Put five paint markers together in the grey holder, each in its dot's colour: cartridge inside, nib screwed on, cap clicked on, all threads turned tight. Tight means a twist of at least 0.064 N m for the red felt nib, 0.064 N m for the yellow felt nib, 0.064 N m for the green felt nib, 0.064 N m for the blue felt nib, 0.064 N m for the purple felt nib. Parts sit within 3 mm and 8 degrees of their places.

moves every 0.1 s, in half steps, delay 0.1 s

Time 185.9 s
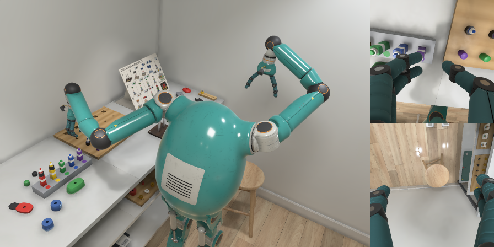C533 R613666595500600500415500553126t500425646i512574647m488574647e661642550 L390734574500600500529500596029t500523645i512477647m488477647e429700518

L538520594500436500500e472504552
L538520597500436500500e471500556
L538520597501436498500e473506563
L538522597501438498500e473498566
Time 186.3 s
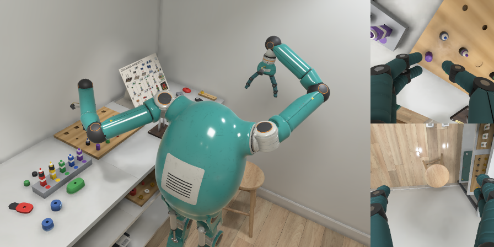C533 R613666595500600500415500553126t500425646i512574647m488574647e661642550 L398739596500600499482501598029t500523645i512477647m488477647e423701531

L538522597500440500500e477502571
L538522594500442500500e479498575
L536524595502446501500e481494575
L538526594502450501500
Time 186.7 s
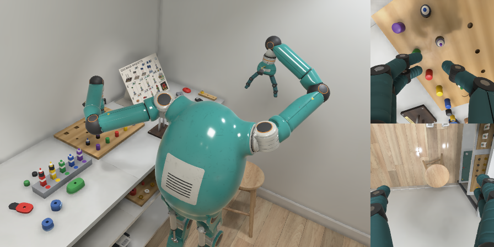C533 R613666595500600500415500553126t500425646i512574647m488574647e661642550 L407745620500600500437500578029t500523645i512477647m488477647e418700548

L538528594500452500500e491502585
L538532594500456500500e493488586
L534536589500464500500e501498580
L530538578502470501500e508514573
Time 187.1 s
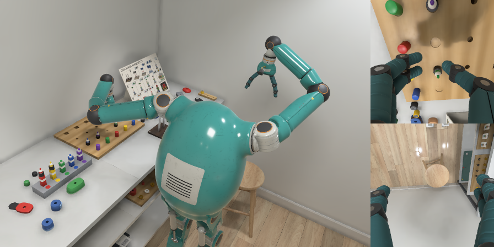C533 R613666595500600500415500553126t500425646i512574647m488574647e661642550 L415751638500600499417501556029t500523645i512477647m488477647e417699567

L522536556502482501500e511522550
L512530533e509518527
L506520512501498498500e504508511
hold
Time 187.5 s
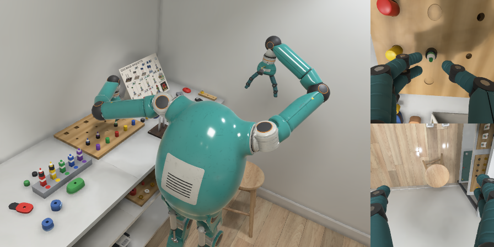C533 R613666595500600500415500553126t500425646i512574647m488574647e661642550 L419759649500600500412500547029t500523645i512477647m488477647e419703575

hold
hold
L500512500
L500524500
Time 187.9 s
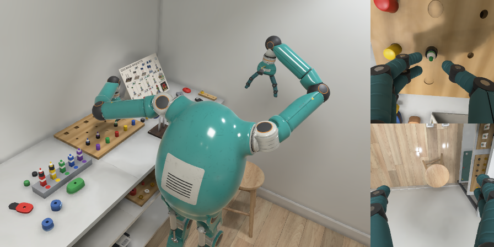C533 R613666595500600500415500553126t500425646i512574647m488574647e661642550 L419759649500600500411500546029t500523645i512477647m488477647e419703575

L500536500
L500542500
L500536500
L502524501
